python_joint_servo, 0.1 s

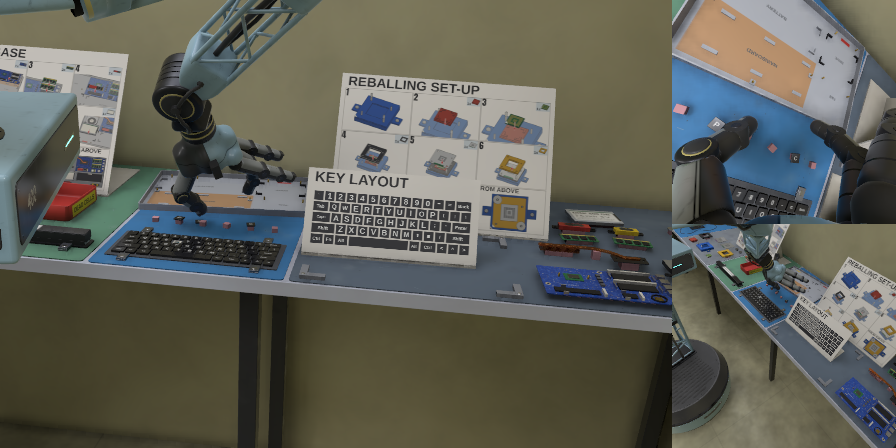R joints -15 70 56 124 43 -47 -30, 366 591 52, 25 52 -82, 92 14 37, 72, tips 0 -48 176, 30 125 157, 0 47 178, -30 125 157. Torso joints 537. Camera 330 -728 501, 18 92 -35, 98 -17 6
arm.servo_j([-0.257, 1.214, 0.984, 2.171, 0.755, -0.827, -0.525])
arm.gripper.move(0.072)
arm.move_thumb(0.000, -0.048, 0.176)
arm.move_index(0.030, 0.125, 0.157)
arm.move_middle(0.000, 0.047, 0.178)
arm.move_ring(-0.030, 0.125, 0.157)
torso.move(0.537)

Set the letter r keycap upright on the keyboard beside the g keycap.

arm.servo_j([-0.258, 1.220, 0.980, 2.168, 0.749, -0.829, -0.523])
arm.move_thumb(0.000, -0.049, 0.176)
arm.move_middle(0.000, 0.046, 0.178)
arm.move_ring(-0.030, 0.125, 0.156)
